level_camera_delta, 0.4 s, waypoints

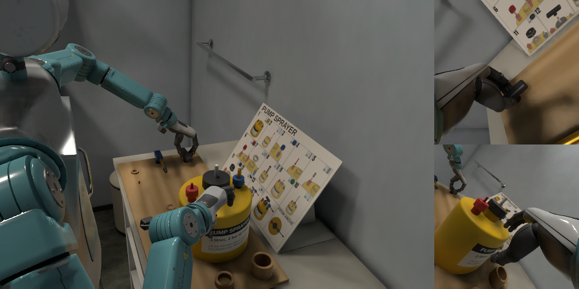R 27 524 637, 25 85 46, 42 -52 74, 69, tips 15 5 125, 24 89 126, 6 89 125. L -87 648 1150, 0 100 0, -92 0 -38, 16, tips 16 -31 124, 24 -62 125, 6 -62 125. Base. Camera 696, 2 47 88, 100 -5 0

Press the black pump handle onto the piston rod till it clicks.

R500500500500500500499t500500500i500499499m500500501 L500487499500500500486t503473489i498514495m499515493 B500500500
